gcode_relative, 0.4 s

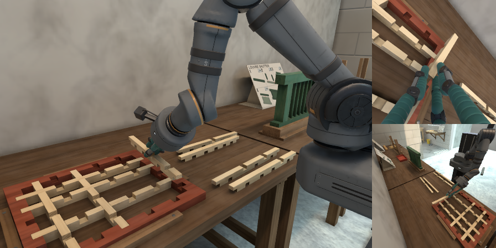R 533 288 88, 77 -13 -63, 62 -9 78, 21. Base. Camera -51 684 397, 70 -64 -31, -67 -74 1

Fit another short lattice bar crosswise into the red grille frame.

G91 G1 X-13.6 Y39.1 Z-16.2 A0.2 B0.2 C6.8 S9.3
